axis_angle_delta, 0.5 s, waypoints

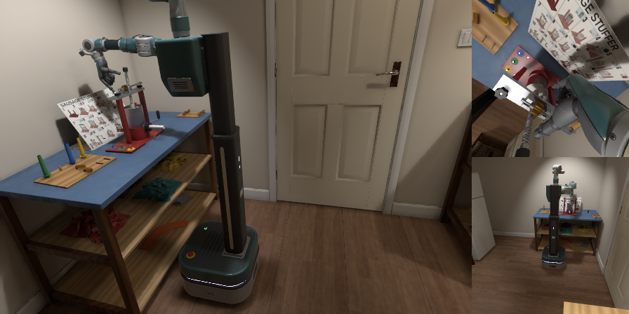R 609 -229 1099, -82 -3 -57, 57 1 -82, 71, tips 15 -11 123, 15 104 124, 6 44 77, -10 40 66, -21 39 60. Base. Camera -496 1119 1349, 28 -86 -43, -96 -27 -7

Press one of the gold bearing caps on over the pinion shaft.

position: -0.4 3.0 -1.4; gripper: 5.3; thumb: 0.0 1.3 0.1; index: 0.0 -1.3 0.1; middle: 0.1 -0.1 -0.3; ring: 0.0 0.0 0.0; little: 0.0 0.0 0.0
base: 0.0 0.0 -0.1
